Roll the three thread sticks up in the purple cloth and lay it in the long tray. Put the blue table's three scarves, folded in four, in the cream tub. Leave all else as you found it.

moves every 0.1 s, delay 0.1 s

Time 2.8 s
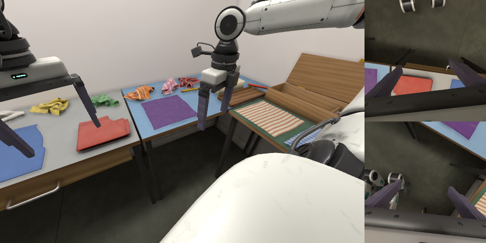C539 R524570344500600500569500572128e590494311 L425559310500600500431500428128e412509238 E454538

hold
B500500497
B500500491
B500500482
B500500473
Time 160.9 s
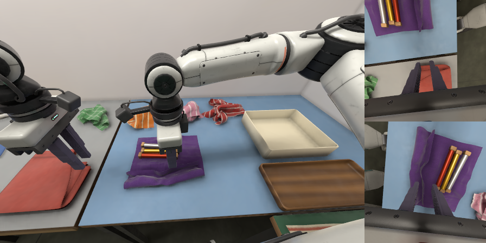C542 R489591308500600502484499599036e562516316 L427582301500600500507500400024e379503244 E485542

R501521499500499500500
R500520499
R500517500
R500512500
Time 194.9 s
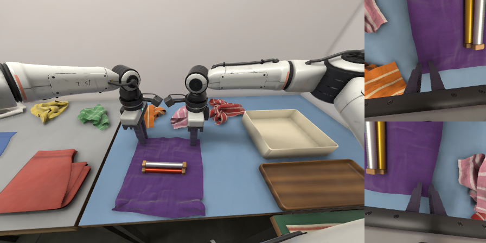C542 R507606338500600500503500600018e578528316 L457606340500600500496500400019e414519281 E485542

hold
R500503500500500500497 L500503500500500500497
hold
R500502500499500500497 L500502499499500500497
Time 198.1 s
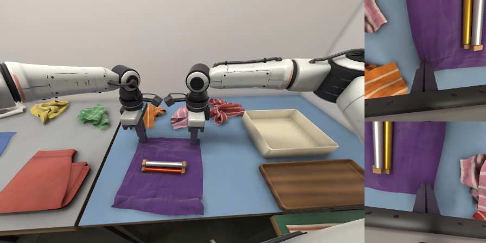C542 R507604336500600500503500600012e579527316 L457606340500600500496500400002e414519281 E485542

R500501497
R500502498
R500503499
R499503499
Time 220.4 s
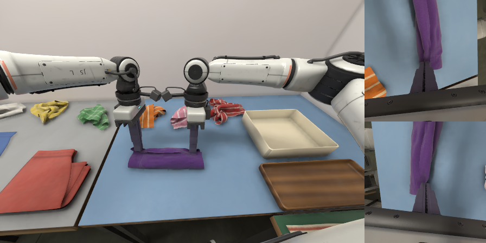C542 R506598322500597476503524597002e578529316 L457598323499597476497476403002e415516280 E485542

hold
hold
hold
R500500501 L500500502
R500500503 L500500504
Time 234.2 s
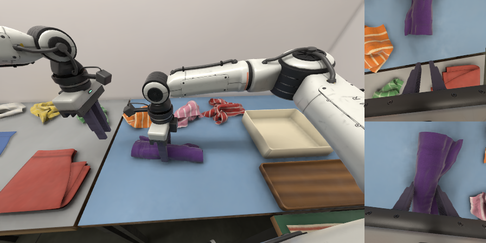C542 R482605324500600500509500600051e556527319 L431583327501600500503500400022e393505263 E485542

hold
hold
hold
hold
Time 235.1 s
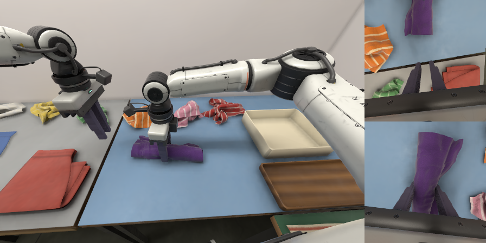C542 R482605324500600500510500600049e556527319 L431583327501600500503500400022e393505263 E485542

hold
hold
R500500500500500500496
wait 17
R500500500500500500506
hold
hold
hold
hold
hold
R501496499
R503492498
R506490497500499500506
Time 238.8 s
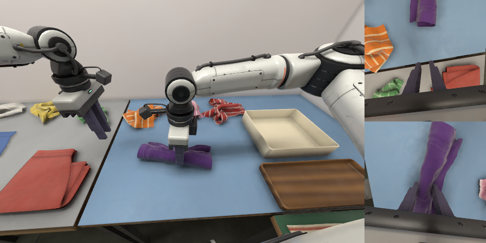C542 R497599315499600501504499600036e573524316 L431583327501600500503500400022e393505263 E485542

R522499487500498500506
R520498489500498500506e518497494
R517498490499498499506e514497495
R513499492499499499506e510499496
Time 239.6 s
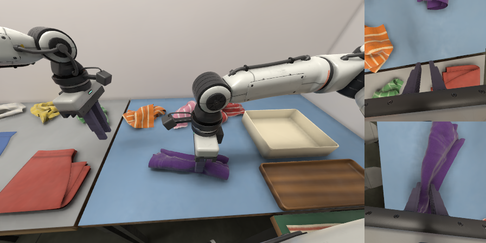C542 R510599307500600500500500600022e584524313 L431583327501600500503500400022e393506263 E485542

R500501500500500500506
R500500500499500500506
hold
hold
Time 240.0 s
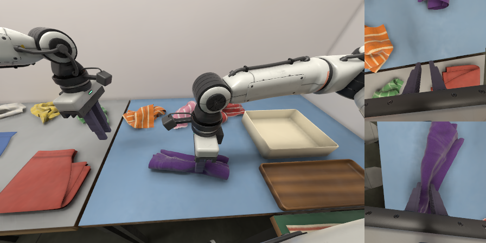C542 R510599307500600500500500600021e584524313 L431583327501600500503500400022e393506263 E485542

R500503500
R500505500500501499500
R500506500
R500507500
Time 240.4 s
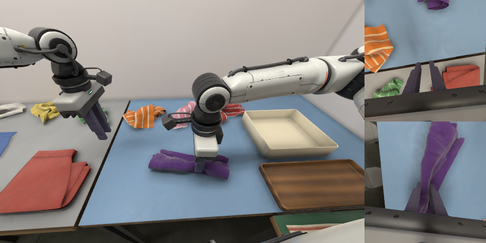C542 R509599308500600500501500600021e584524313 L431583327501600500503500400022e393506263 E485542

R501508499
R501509499499501500500
R501509499
hold
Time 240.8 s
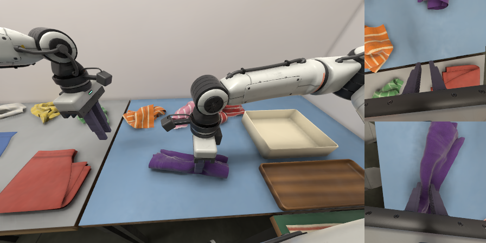C542 R509600308501600500502500600021e584525314 L431583327501600500503500400022e393506263 E485542

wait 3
R501506499499500500513
R501505499
hold
R501504499
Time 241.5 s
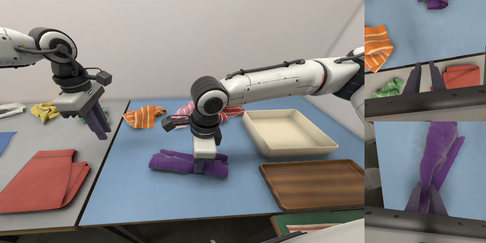C542 R509601308501600500502500600027e584525314 L431583327501600500503500400022e393506263 E485542

R501501500
hold
R500500500500500501500
hold
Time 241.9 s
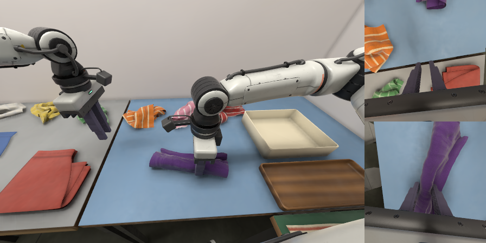C542 R510601308500600500502500600034e584525313 L431583327501600500503500400022e393506263 E485542

hold
hold
hold
R500495500499500500536
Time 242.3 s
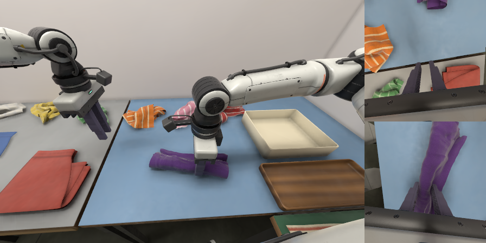C542 R510601307500600500502500600034e584525313 L431583327501600500503500400022e393506263 E485542

R500489500
R500481500
R500476500
R503477501500501502500
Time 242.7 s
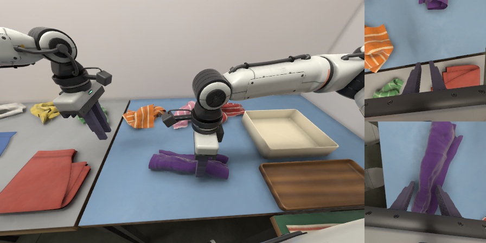C542 R510594307500600499502501600070e585522312 L431583327501600500503500400022e393506263 E485542

R508482500500501505500
R514489499499501508500
R518496498499502511500
R521500498499502512500
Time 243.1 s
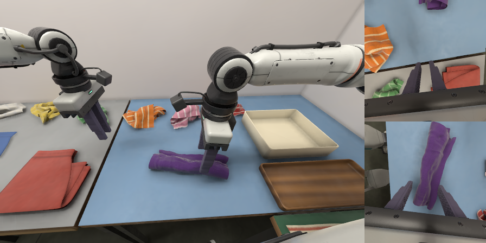C542 R514588307490599499504502600070e599524305 L431583327501600500503500400022e393506263 E485542

R521501499499502512500
R520501498498502512500
R520500498498502512500
R520499499499502512500
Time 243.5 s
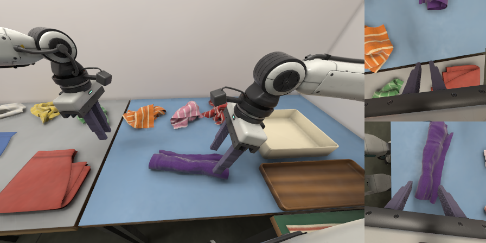C542 R523588306471596497506505600070e618531289 L431583327501600500503500400022e393506263 E485542

R521500499499502512500
R520501498498502512500
R518503498498501512500
R515508499499501512500
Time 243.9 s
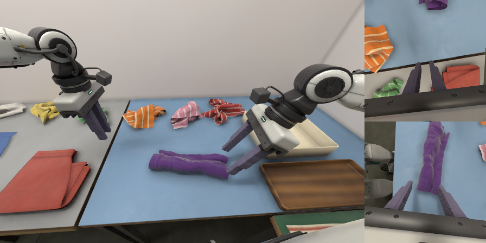C542 R532588306453588496508509599070e629537268 L431583327501600500503500400022e393506263 E485542

R512513499499501512500
R510515499499500512500
R509516499499500511500e504505475
R508516500500500510500e502505480
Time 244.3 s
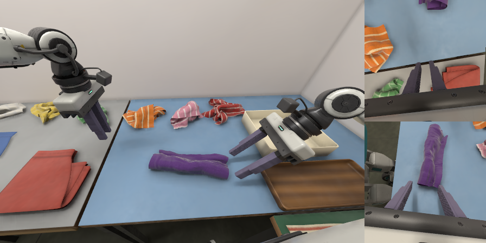C542 R537593305439579495507511599070e633538257 L431583327501600500503500400022e393506263 E485542

R506513500500500509500
R505510500500500507500
R503507499500500505500
R502503499
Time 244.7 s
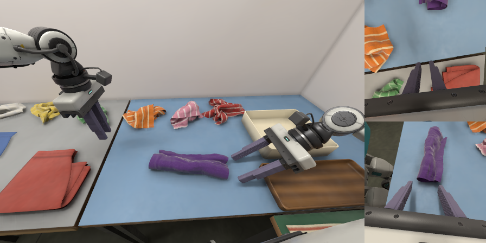C542 R540599305428570495505513599070e633540250 L431583327501600500503500400022e393506263 E485542

R501501500
hold
hold
L504500500500498500540
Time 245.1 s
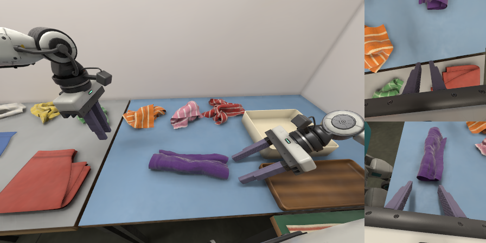C542 R540599305427568495505513599070e634540249 L431583327501600500503500400022e393506263 E485542

L509500500500495500540
L514500499500492500540
L518500499500490500540
L523500499500488500540
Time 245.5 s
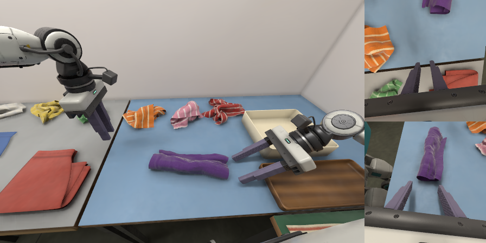C542 R540599305427568495505513599070e634540249 L435583327501600500512500401048e396505265 E485542

L526500498500486501537e516491506
L526500498500485501500e518491507
L526500498500485500500e516494507
L526500499500485499500e516495507
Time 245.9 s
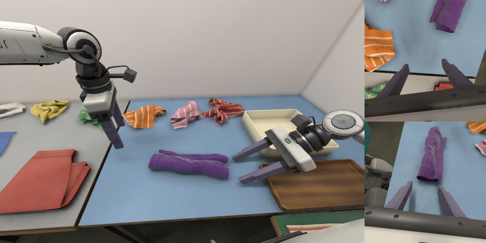C542 R540599305427568495505513599070e634540249 L447583326499600500534500406096e403501268 E485542

L527500499500486499500
L527500499500486500500
L527500498500485500500
L526500498500485500500
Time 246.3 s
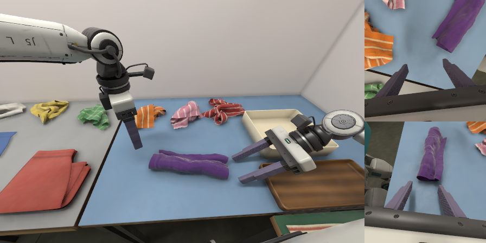C542 R540599305427568495505513599070e634540249 L459583326500600500554500416096e412499271 E485542

L526500499500486500500
L526500499500486500500
L526501498501486500500
L525504498501485500500
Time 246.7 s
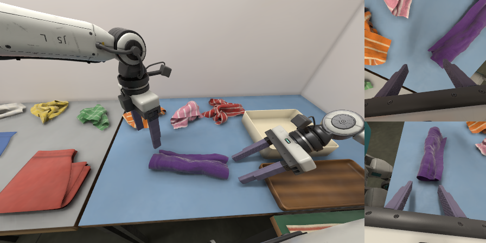C542 R540599305427568495505513599070e634540249 L471583325499600500572500430096e421498274 E485542

L524507498500485500500
L524509498500486499500
L524510497500486499500e520500503
L523510497500485500500
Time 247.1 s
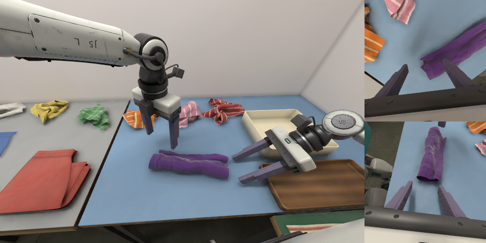C542 R540599305427568495505513599070e634540249 L480586324500600500584500446096e427498276 E485542

L523509497500485500500
L523510497500486500500
L523510497500486500500
L521509498500487500500
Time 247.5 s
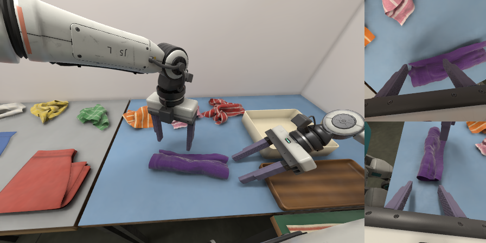C542 R540599305427568495505513599070e634540249 L492591323499600499595500469096e440499277 E485542

L518508498500489500500
L513506498501492499500e506507504
L509503499501495499500e501507504
L504502499500497500500e501504502
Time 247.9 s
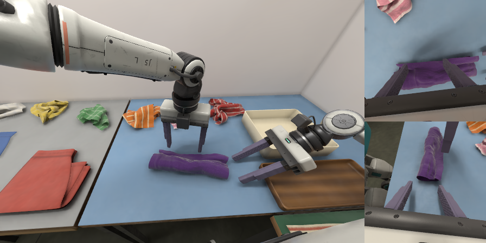C542 R540599305427568495505513599070e633540249 L499594322500600500599500483096e443501278 E485542

hold
hold
hold
L499502500500501500484
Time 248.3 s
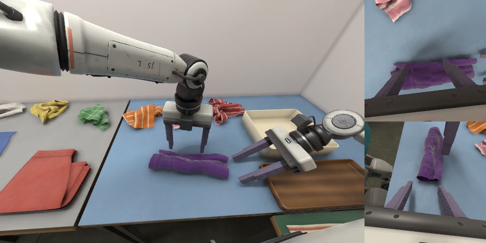C542 R540599305427568495505513599070e634540249 L500594322500600500599500486096e444502279 E485542

L498505499500503500500
L497507499500503499500
L498507499500502499500
L498506498500502500500
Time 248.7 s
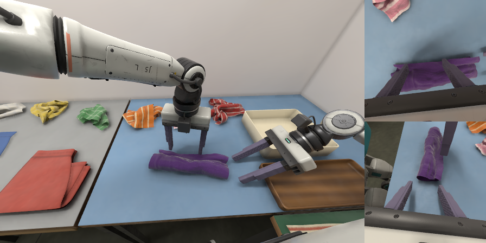C542 R540599305427568495505513599070e634540249 L499597322500600500598500483080e442503279 E485542

L498506498500503500500
hold
hold
hold
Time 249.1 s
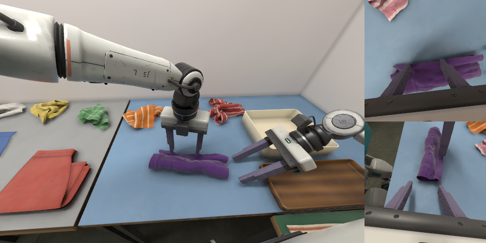C542 R540599305427568495505513599070e634540249 L498598321500600500598500480080e442504280 E485542

L500500500
L500502500
L500503500
L500505500
L500506500
L500506500
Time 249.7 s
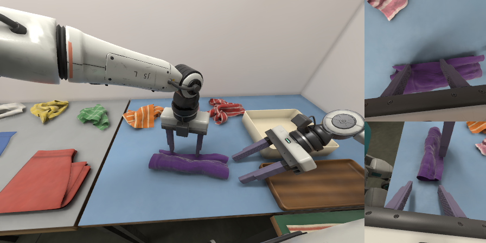C542 R540599305427568495505513599070e634540249 L498600321500600500598500480080e442505280 E485542

L500505500
L500506500
L500506500
L501506500e499506503
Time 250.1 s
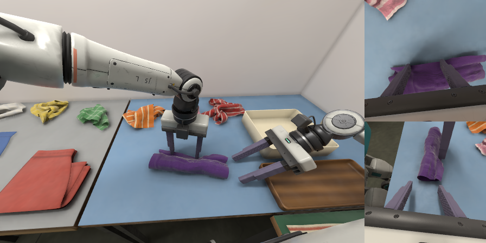C542 R540599305427568495505513599070e634540249 L498603321500600500598500480080e442506281 E485542

L501505500e497507503
L500505500501499501500e496506502
L500504499
L500503500500500500500
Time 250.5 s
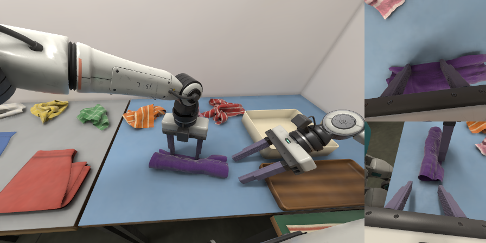C542 R540599305427568495505513599070e634540249 L499605321500600500598500481080e441509282 E485542

hold
hold
hold
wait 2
L500501502
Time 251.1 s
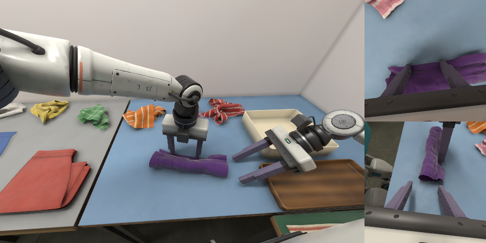C542 R540599305427568495505513599070e634540249 L499605321500600500598500480080e441509282 E485542

L500502504
L501502505500499500500
L501502506
L501502507
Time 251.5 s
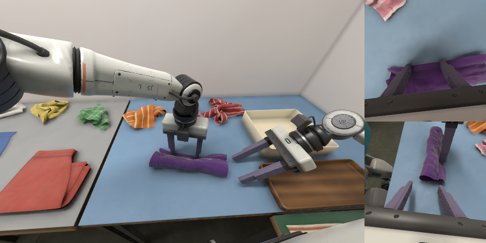C542 R540599305427568495505513599070e634540249 L499606323501600500598499481080e442511283 E485542

L501502508500499501500
L501502508
L501502508
L501502508501499500500
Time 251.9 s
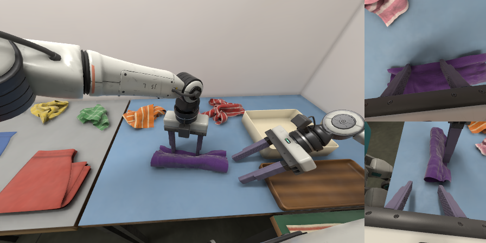C542 R540599305427568495505513599070e634540249 L499606326500600499598500482080e443512283 E485542

L501502508
L500502507500499501500
L500502505
L501502504
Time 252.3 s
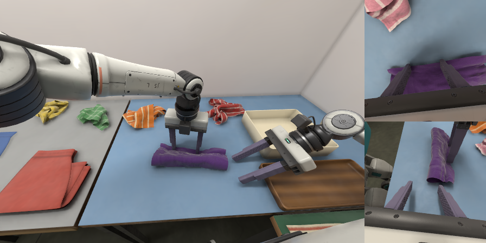C542 R540599305427568495505513599070e634540249 L500606329500600499599500483080e445514284 E485542

L500502502501499500500
L500502501
hold
hold
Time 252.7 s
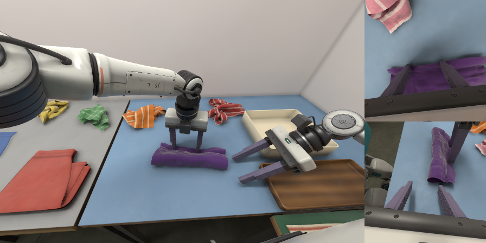C542 R540599305427568495505513599070e634540249 L500606330500600500599500484080e445514284 E485542

R500500500500500500512
R500498501500500498500
R500496503500500496500
R501493506500500493500
R501490507500500491500
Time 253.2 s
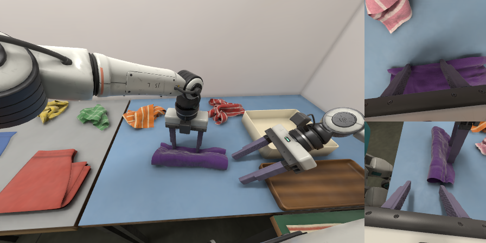C542 R541598306430571495506512599082e633539252 L500606330500600500599500484080e445514284 E485542

R501488508500500489500
R500487510501500488500
R497490510501500488500
R494494509501500487500
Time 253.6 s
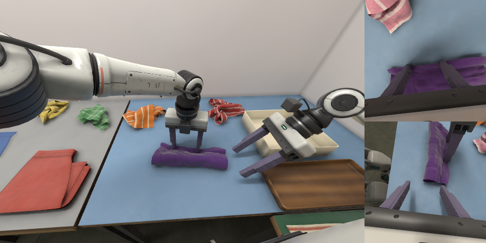C542 R541593310444582496508510599082e631538261 L500606330500600500599500484080e445514284 E485542

R491497508501499487500
R489499507501499488500
R489500507501500489500
R490500506501500490500
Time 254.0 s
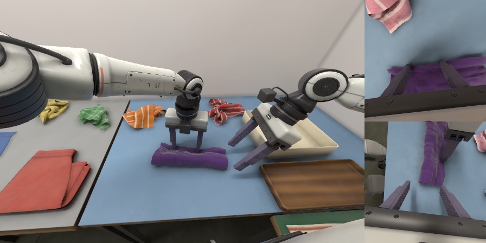C542 R537591313461592497509507599082e625535277 L500606330500600500599500484080e445514284 E485542

R493500505501499492500
R495500503501499495500
R497500501500500498500
hold
